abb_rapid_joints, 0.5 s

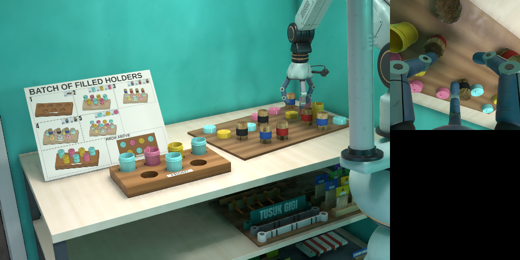R joints 11 41 88 2 44 -108, 545 -105 108, 1 0 -100, -11 99 0, 66, tips 0 -41 146, 35 21 146, -36 20 147. Torso joints 302. Base. Camera -816 958 602, 86 -40 -33, -44 -90 -5
MoveAbsJ [10.7,41.0,88.4,1.7,44.4,-108.0], vmax, fine, tool0;
g_MoveTo 65.9;
Set_thumb [0.0,-40.8,146.3];
Set_index [35.2,20.7,146.4];
Set_middle [-35.7,20.4,146.9];
Set_torso [302.1];
Set_base [0.0,0.0,0.0];

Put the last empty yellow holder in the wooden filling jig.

MoveAbsJ [19.9,49.3,72.7,2.3,52.1,-114.7], vmax, fine, tool0;
g_MoveTo 66.5;
Set_thumb [0.0,-40.9,146.3];
Set_index [34.9,20.1,146.3];
Set_middle [-35.7,19.9,146.8];
Set_base [-0.2,0.0,0.0];
